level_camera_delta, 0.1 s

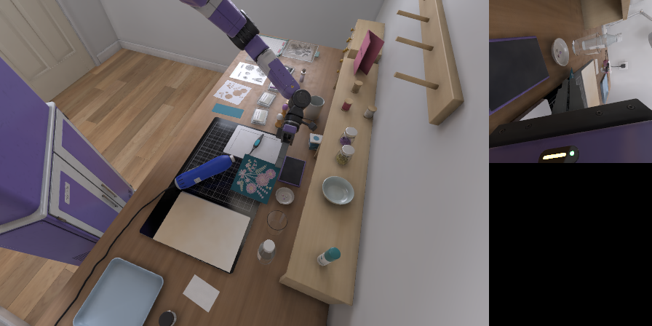R 131 695 450, -32 45 -84, -16 -89 -42, 1. Camera 768, 0 84 55, 100 0 0

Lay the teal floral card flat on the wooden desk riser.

R500480497498495501499
